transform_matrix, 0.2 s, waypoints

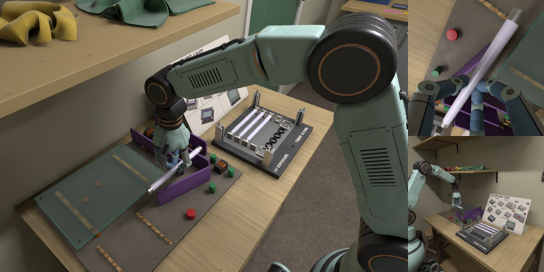R 471 66 150, 0 0 -100, 100 -3 0, 7, tips 0 -19 147, 6 6 147, -5 6 146. Base. Camera 116 413 690, 44 -61 -66, -80 -60 2
matrix: 0.028 1.000 0.000 0.471 1.000 -0.028 0.003 0.066 0.003 0.000 -1.000 0.150; gripper: 0.007; thumb: 0.000 -0.019 0.147; index: 0.006 0.006 0.147; middle: -0.005 0.006 0.146
base: 0.000 0.000 0.000

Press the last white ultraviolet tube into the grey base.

matrix: 0.036 0.999 -0.003 0.464 0.999 -0.036 -0.010 0.010 -0.010 -0.003 -1.000 0.150; gripper: 0.015; thumb: 0.000 0.003 0.135; index: -0.019 -0.012 0.125; middle: 0.019 -0.011 0.126
